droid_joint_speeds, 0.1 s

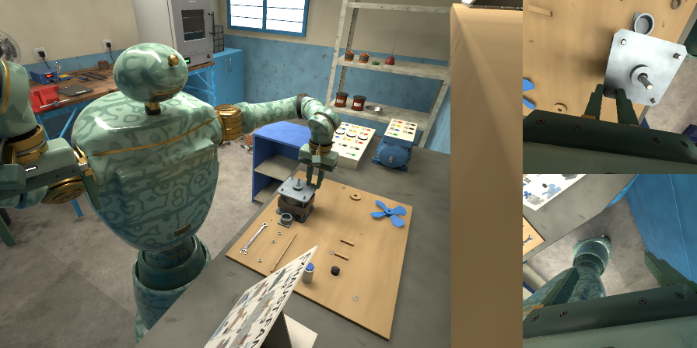R joints 154 64 -93 122 -105 148 -173, 318 -278 316, 0 0 -100, 0 -100 0, 110. L joints 103 81 -78 127 -126 125 -72, 388 363 119, 0 1 -100, -96 -27 0, 23. Torso joints 238. Base. Camera 778 -272 633, -59 59 -56, 69 72 3

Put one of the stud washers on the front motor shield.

[0.00, 0.00, 0.00, 0.00, 0.00, 0.00, 0.00, 0.00, 0.05, -0.01, 0.02, -0.01, -0.01, 0.09, -0.05, 0.75, 0.000, 0.000, 0.000, 0.00]
